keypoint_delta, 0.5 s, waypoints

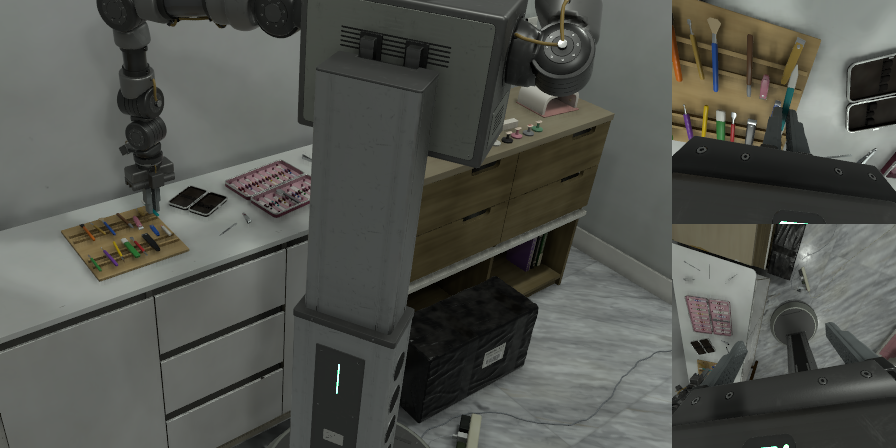R 313 556 1660, 0 100 0, 91 0 -41, 110. L -402 996 1583, 0 100 0, 78 0 63, 8. Base. Camera 1828, 3 54 84, 100 -6 0

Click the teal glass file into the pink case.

R500500500 L690498577492501496506501504 B500500500
